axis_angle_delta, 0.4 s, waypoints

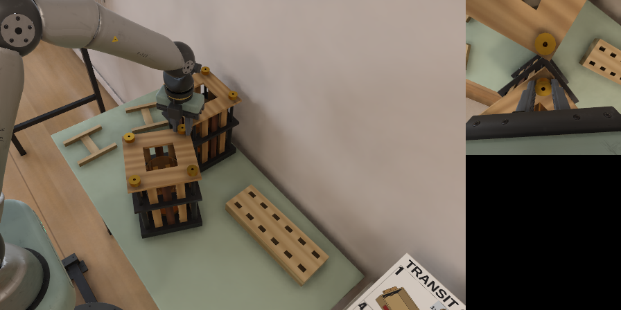R 545 133 275, 0 0 -100, 57 -82 0, 25. Base. Camera 214 -436 985, 42 46 -78, 78 -62 6

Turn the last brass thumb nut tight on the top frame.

position: -0.1 0.0 0.0; rotation: 0.00 0.00 1.00 27.0; gripper: 3.6
base: 0.0 -0.1 0.0
